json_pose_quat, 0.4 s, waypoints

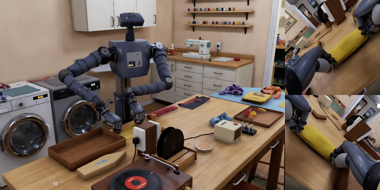R 515 -309 20, 10 10 -99, 85 51 13, 0, tips 15 40 125, 21 52 126, 2 49 125, -12 47 122, -27 49 109. L 458 -151 20, 14 -1 -99, -98 -15 -14, 0, tips 15 -40 125, 22 -52 126, 3 -48 124, -13 -47 121, -28 -49 109. Base. Camera 1945 -843 734, -85 42 -30, 45 89 -2
{"right": {"position": [0.515, -0.309, 0.020], "rotation": [0.017, 0.491, 0.868, 0.068], "gripper": 0.000, "thumb": [0.015, 0.040, 0.125], "index": [0.021, 0.052, 0.126], "middle": [0.002, 0.049, 0.125], "ring": [-0.012, 0.047, 0.122], "little": [-0.027, 0.049, 0.109]}, "left": {"position": [0.458, -0.151, 0.020], "rotation": [0.042, -0.756, 0.651, -0.058], "gripper": 0.000, "thumb": [0.015, -0.040, 0.125], "index": [0.022, -0.052, 0.126], "middle": [0.003, -0.048, 0.124], "ring": [-0.013, -0.047, 0.121], "little": [-0.028, -0.049, 0.109]}, "base": [0.000, 0.000, 0.000]}

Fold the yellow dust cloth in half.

{"right": {"position": [0.516, -0.309, 0.020], "gripper": 0.040, "thumb": [0.015, 0.018, 0.124], "index": [0.021, 0.076, 0.125], "middle": [0.004, 0.073, 0.125], "ring": [-0.013, 0.072, 0.122], "little": [-0.028, 0.075, 0.109]}, "left": {"position": [0.458, -0.150, 0.020], "gripper": 0.041, "thumb": [0.015, -0.018, 0.124], "index": [0.021, -0.076, 0.125], "middle": [0.004, -0.074, 0.125], "ring": [-0.014, -0.070, 0.122], "little": [-0.027, -0.076, 0.109]}}
